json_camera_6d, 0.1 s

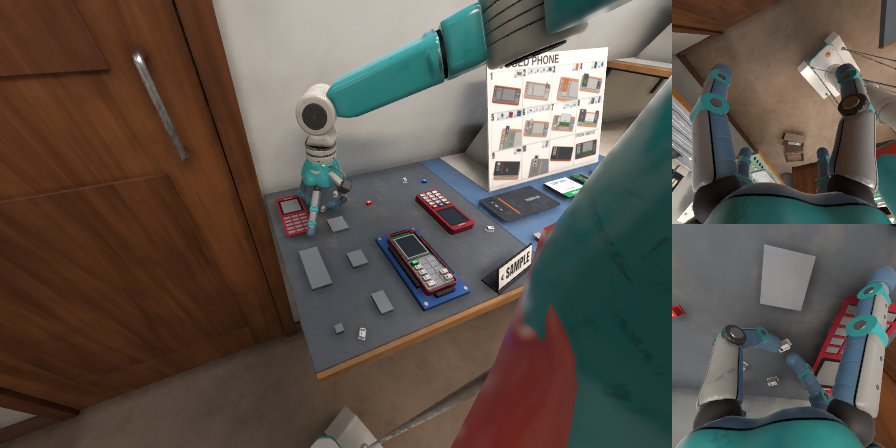R -30 -39 561, 0 73 68, -97 -16 17, 14, tips 0 -14 111, 94 0 111, 0 14 111, -95 0 109. L -407 -55 6, 0 73 68, 71 -48 52, 126, tips 0 73 123, 73 0 123, 0 -73 123, -73 0 123. Base. Head -45 43. Camera 1163, 0 -73 -68
{"right": {"position": [-0.030, -0.039, 0.561], "rotation": [-0.229, 0.664, -0.712, -0.973, -0.159, 0.165], "gripper": 0.014, "thumb": [0.000, -0.014, 0.111], "index": [0.094, 0.000, 0.111], "middle": [0.000, 0.014, 0.111], "ring": [-0.095, 0.000, 0.109]}, "left": {"position": [-0.407, -0.055, 0.006], "rotation": [-0.706, -0.482, 0.519, 0.708, -0.483, 0.516], "gripper": 0.126, "thumb": [0.000, 0.073, 0.123], "index": [0.073, 0.000, 0.123], "middle": [0.000, -0.073, 0.123], "ring": [-0.073, 0.000, 0.123]}, "base": [0.000, 0.000, 0.000], "head": [-0.784, 0.751]}

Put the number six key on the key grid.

{"right": {"position": [-0.030, -0.037, 0.563], "rotation": [-0.229, 0.664, -0.711, -0.973, -0.159, 0.165], "gripper": 0.013, "thumb": [0.000, -0.013, 0.111], "index": [0.095, 0.000, 0.109], "middle": [0.000, 0.013, 0.111], "ring": [-0.096, 0.000, 0.109]}, "left": {"position": [-0.407, -0.055, 0.006], "rotation": [-0.706, -0.482, 0.519, 0.708, -0.483, 0.516], "gripper": 0.126, "thumb": [0.000, 0.073, 0.123], "index": [0.073, 0.000, 0.123], "middle": [0.000, -0.073, 0.123], "ring": [-0.073, 0.000, 0.123]}, "base": [0.000, 0.000, 0.000], "head": [-0.784, 0.751]}
